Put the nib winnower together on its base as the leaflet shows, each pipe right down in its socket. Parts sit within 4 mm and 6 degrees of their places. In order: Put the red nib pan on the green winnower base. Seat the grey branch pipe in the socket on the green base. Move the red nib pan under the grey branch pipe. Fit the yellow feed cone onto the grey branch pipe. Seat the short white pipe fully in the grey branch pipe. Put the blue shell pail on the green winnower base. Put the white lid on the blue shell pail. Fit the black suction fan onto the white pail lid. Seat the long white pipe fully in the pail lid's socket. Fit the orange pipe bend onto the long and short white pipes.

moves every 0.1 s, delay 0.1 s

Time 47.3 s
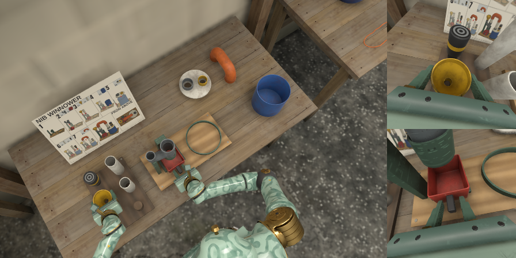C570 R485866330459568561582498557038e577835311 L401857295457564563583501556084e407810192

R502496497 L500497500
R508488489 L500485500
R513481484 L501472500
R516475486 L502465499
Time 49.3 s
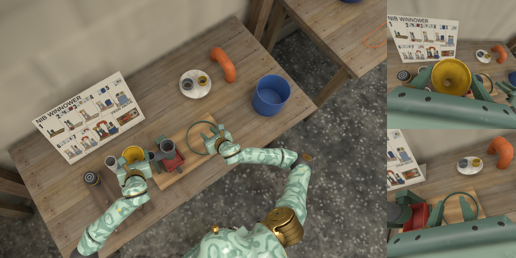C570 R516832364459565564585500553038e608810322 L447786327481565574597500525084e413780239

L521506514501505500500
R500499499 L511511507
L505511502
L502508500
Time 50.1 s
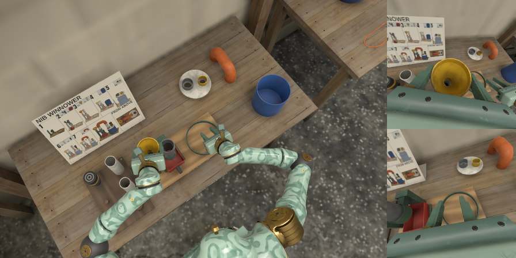C570 R516832364459565564585500553038e609810322 L458790334486564576598500518084e419782245

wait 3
L499500499
L497502499
L496504499
L497504499
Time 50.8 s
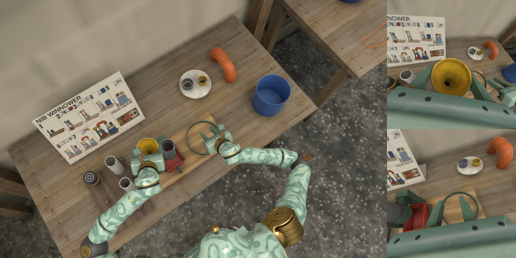C570 R516832364459565564585500553038e609810322 L457790334486564576598500518084e418783245

L500504499
L501505500
L501505500
L500505499
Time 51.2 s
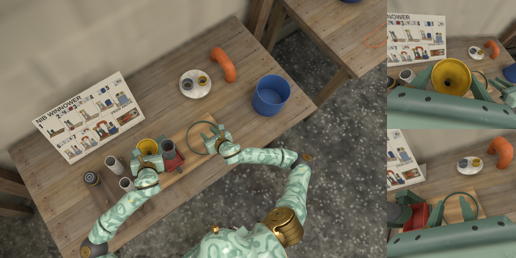C570 R516832364459565564585500553038e609810322 L456793334486564576598500518084e418784244

L500505499
L500505499
L500505500
L500505500
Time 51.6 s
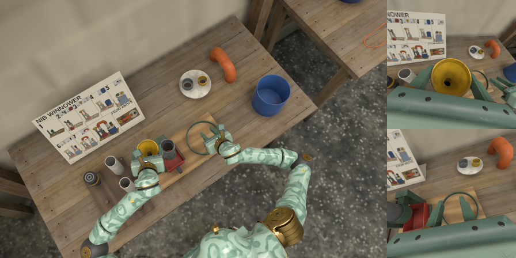C570 R516832364459565564585500553038e609810322 L456796334487564576598500517084e418786243

L500505500
L500505500
L500505500
L500505500
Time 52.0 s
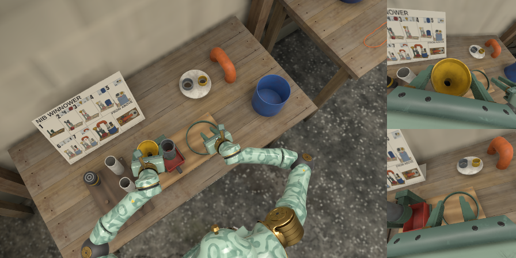C570 R516832364459565564585500553038e609810322 L456798334486564576598500517084e418787243

L500505500501501501500
L500505499e501508498
L499505499
L500506500
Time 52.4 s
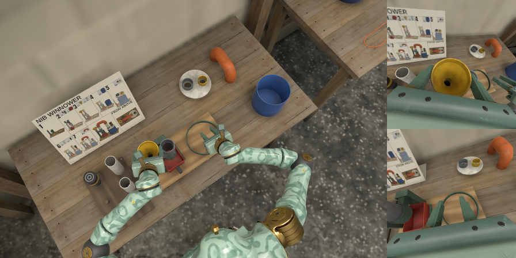C570 R516832364459565565585500553038e609810322 L456800334487563576599501517084e418790243

L500508500
L500510501
L501512501
L500500501499500500500
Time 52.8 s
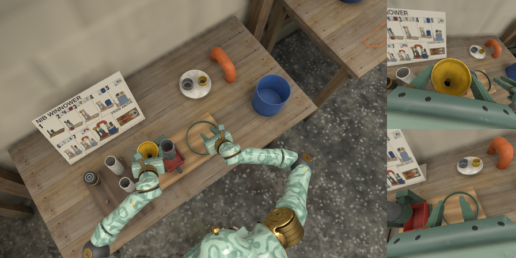C570 R516832364459565565585500553038e608810322 L456800334486562577599501517084e418791242

hold
L500500502
hold
hold
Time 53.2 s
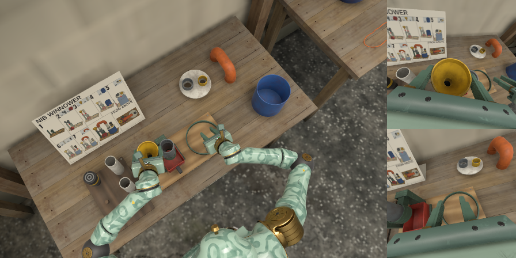C570 R516832364459565565585500553038e609810322 L456800334486563577599501517084e418790242

L501500500
L501500500499500499523
hold
L501500500
hold
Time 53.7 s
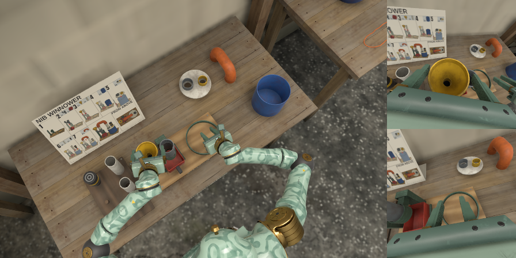C570 R516832364459565564585500553038e609810322 L456800334487564576599501517107e418790243

R499500494500499500507 L501498497
R493501475500496500500 L503490489
R485501455501493500507 L503483480
R477501447501492501500 L501479474500499500500
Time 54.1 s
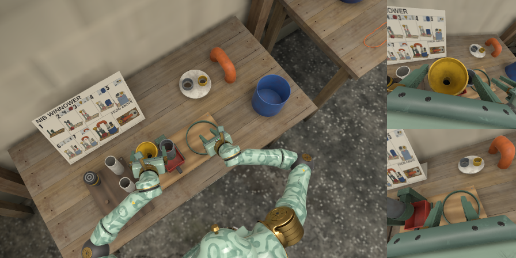C570 R514832357457565563582500557051e607813322 L457798332487564576599501517107e416788241

R470502448501492501505 L496478473500498500500
R463503452501493500500 L484479472499496500500
R459502454500494500505 L471480471499494500500
R456502456500494501500e447528487 L461480469500492500500
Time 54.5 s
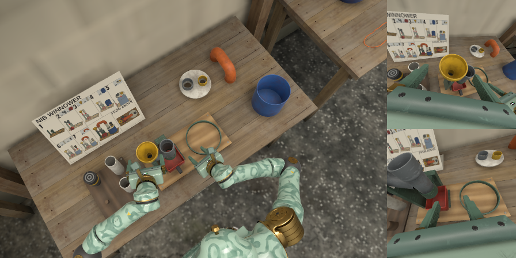C570 R499833335449563559575500566061e590825319 L453788320483564575598501521107e410781234

R454503459501493501504e447523484 L457482468500491500500
R452504461501493500500 L454484468500490499500
R451504464500494500506 L452488468499489500500
R450506466500494501500 L452491467499489500500
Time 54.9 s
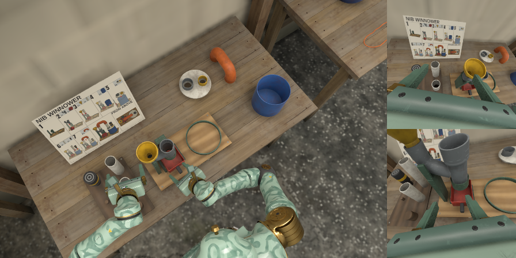C570 R479835318444563554569500572071e566833312 L433781306473563573594500535107e402776217

R448507469500493501505 L453494467500490500500e490501458
R446510473500493501500 L452498467500490500500
R446512479500492501506 L452501467500489500500
R448515487500492502500 L452504467500489500500
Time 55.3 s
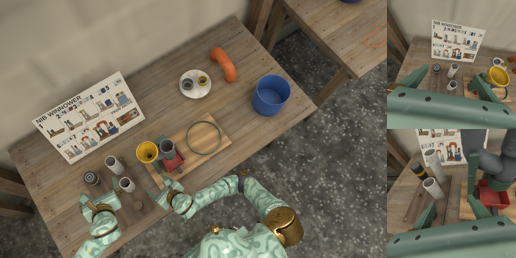C570 R455839305438562549562500579082e548830308 L412779292463564567587500549107e398777198

R454516494500492502500 L453508467500490500500
R468513499500494501500 L454511467500490500500
R482508502500496501500 L455513468500489500500
R492504502 L455516469499489500500
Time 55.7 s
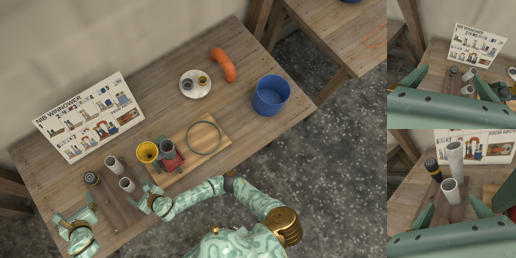C570 R439845303434561543554500584082e540826308 L394783279454564562580499560107e399778183

R498502502500499500503 L456518469500490500500
L459520470500491500500
L464519474500492500500
L475515482500494500500
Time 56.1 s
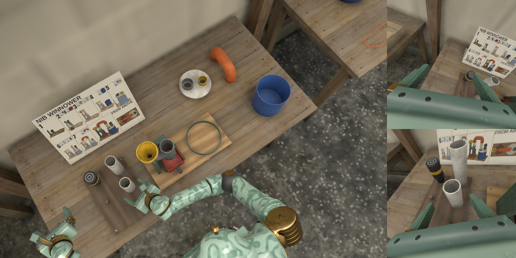C570 R436846303432561542553500585085e539825308 L373792264445564553569499572107e403777165

L485509489
L493503495500498500500
L498501498
hold
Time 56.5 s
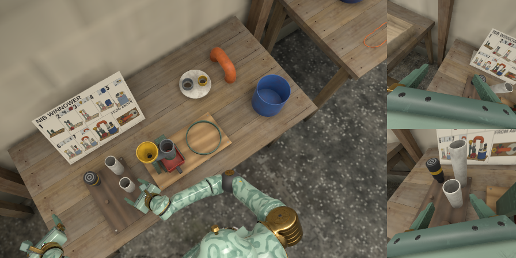C570 R436846303432561542553500585085e539825308 L367795260443564551566499575107e404776162

hold
R499501501
R493508506
R486515512501501500500
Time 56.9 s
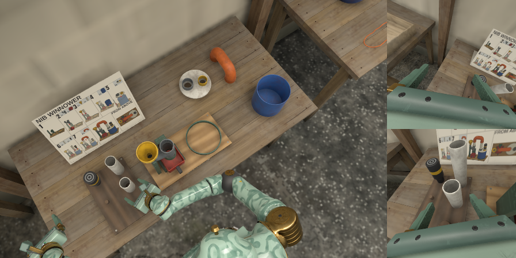C570 R436846304432561542553500585085e539825308 L367796260442564550565499576107e404776162

R483518514
R484517513501500500500
R485514511
R486511509500500500485
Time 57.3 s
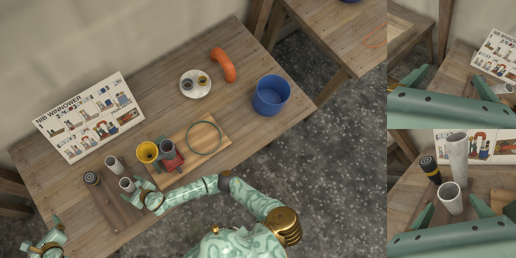C570 R429855310433560543554499584085e534822307 L367796260442564550565499576107e404776162

R490508506
R494506504
hold
hold
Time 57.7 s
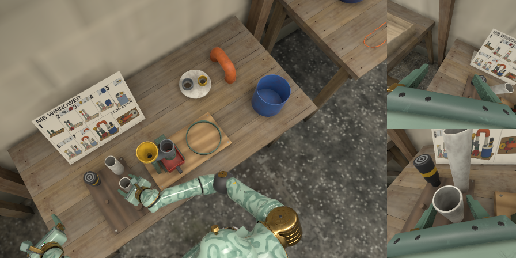C570 R425858313433560543554499584070e531821306 L367796260442564550565499576107e404776162

hold
R500500500500500500464
hold
hold
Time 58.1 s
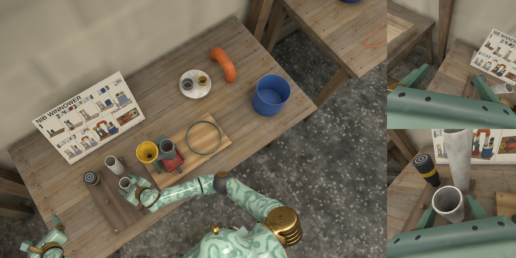C570 R425858313433560543554499584049e531821306 L367796260442564550565499576107e404776162

hold
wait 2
R500486499
R501473499
R501466500
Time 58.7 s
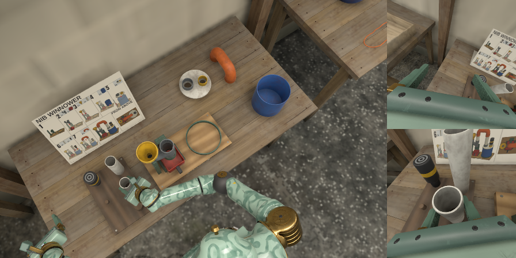C570 R425856313433560543554499584050e531820306 L367796260442564550565499576107e404776162

R501466498500499500500
R504463491500496500500
R508461483500493500500
R512459476500490500500
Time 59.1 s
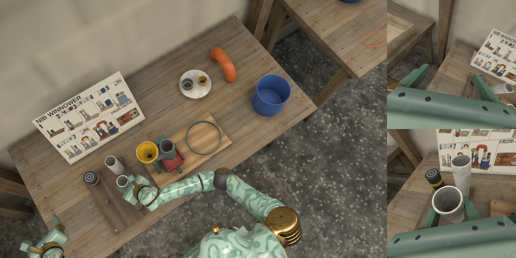C570 R426839310431561540550499587050e531816311 L367796260442564550565499576107e404776162

R514457470500487500500
R515456466500486501500
R517456465500485500500
R517456464499485500500
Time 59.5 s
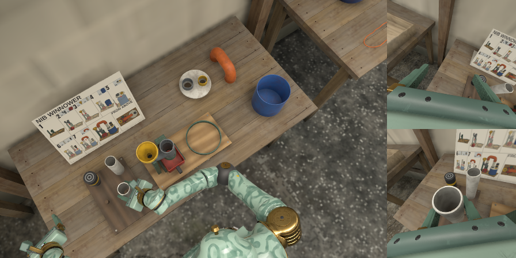C570 R431823299425560529535499594050e532813314 L367796260442564550566499576107e404776162

R517456464500485500500e493485506
R517456464500485500500e491482504
R517456464499485500500e490478504
R517458465499486500500
